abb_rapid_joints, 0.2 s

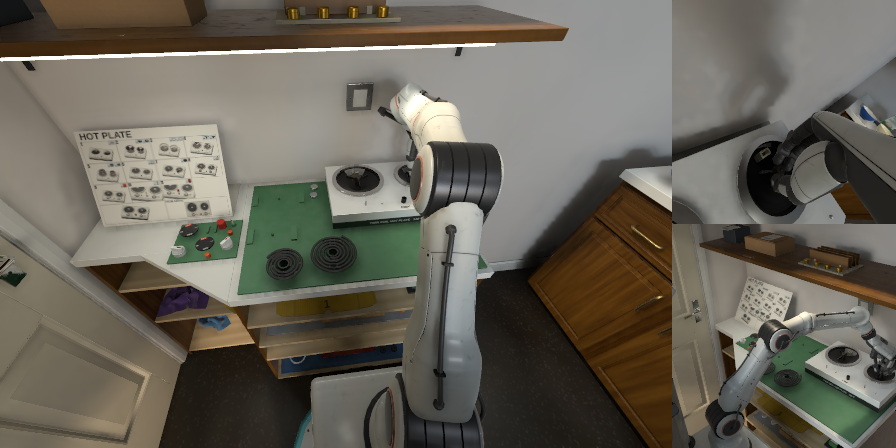R joints 12 35 68 -51 68 44, 763 -233 101, -4 2 -100, 47 -88 -3, 14, tips 21 48 176, 34 83 178, 9 84 178, -14 61 79, -31 59 72. Torso joints 443. Base. Head -7 46. Camera 22 146 631, 69 -8 -72, -12 -99 0
MoveAbsJ [11.7,34.7,68.4,-51.0,67.8,43.9], vmax, fine, tool0;
g_MoveTo 14.4;
Set_thumb [20.9,47.8,176.5];
Set_index [33.9,83.1,177.7];
Set_middle [9.0,84.0,178.0];
Set_ring [-14.0,61.1,79.2];
Set_little [-31.0,59.3,72.3];
Set_torso [443.4];
Set_base [0.0,0.0,0.0];
Set_head [-6.9,45.8];

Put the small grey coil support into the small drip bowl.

g_MoveTo 20.2;
Set_thumb [20.9,43.8,176.5];
Set_index [33.9,87.6,177.7];
Set_middle [9.0,89.1,177.9];
Set_ring [-14.1,60.8,80.0];
Set_little [-30.7,58.7,73.4];
